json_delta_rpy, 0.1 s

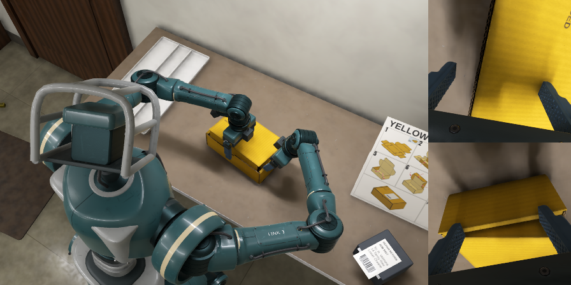R 514 -124 86, 0 39 -92, -100 -1 -1, 90. L 466 -5 102, 1 -1 -100, 100 2 1, 101. Base. Camera -147 -510 1366, 38 38 -84, 67 -74 -4

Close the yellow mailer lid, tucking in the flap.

{"left": {"position": {"x": -0.2, "y": -0.5, "z": -4.9}, "grip": 0.91}}
